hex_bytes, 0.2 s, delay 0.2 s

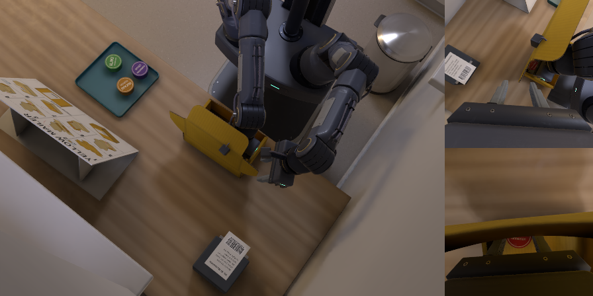R 109 1482 474, -15 97 -21, -82 0 58, 53. L 181 1304 383, -42 90 11, 21 -2 98, 46. Base. Camera 1513, 5 95 32, 100 -5 0

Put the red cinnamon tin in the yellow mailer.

80080080080080080065D800800800800800800951800800800
